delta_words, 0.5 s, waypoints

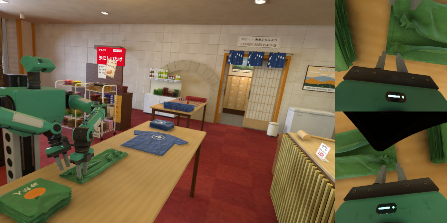R -500 539 907, 38 92 -14, -36 1 -93, 29. L -386 539 861, 0 100 1, 36 0 93, 29. Base. Camera 593, 2 20 98, 100 -10 0

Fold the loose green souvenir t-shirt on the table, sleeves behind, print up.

R right 1 down 31 away 3 L right 4 down 32 away 5
